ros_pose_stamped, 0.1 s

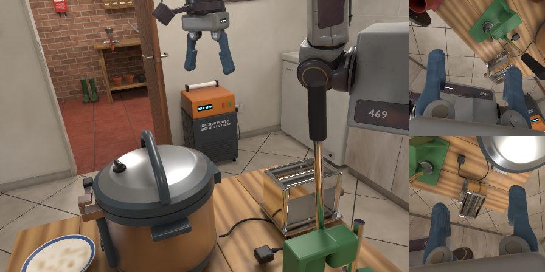R 314 -347 489, 0 0 -100, 0 -100 0, 72. L 368 22 560, 0 0 -100, 0 -100 0, 72. Base. Camera 768 -14 603, -72 -56 -41, -59 80 -8
right_pose: {position: {x: 0.3142, y: -0.3475, z: 0.4888}, orientation: {x: -1.000, y: 0.000, z: 0.000, w: 0.000}}
right_gripper: {position: 0.0720}
left_pose: {position: {x: 0.3675, y: 0.0222, z: 0.5600}, orientation: {x: 1.000, y: 0.000, z: 0.000, w: 0.000}}
left_gripper: {position: 0.0720}
base: {forward: 0.0000, left: 0.0000, turn_left: 0.000}

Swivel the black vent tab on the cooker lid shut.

right_pose: {position: {x: 0.3164, y: -0.3515, z: 0.4878}, orientation: {x: -1.000, y: 0.015, z: 0.000, w: 0.000}}
base: {forward: 0.0000, left: -0.0001, turn_left: 0.001}
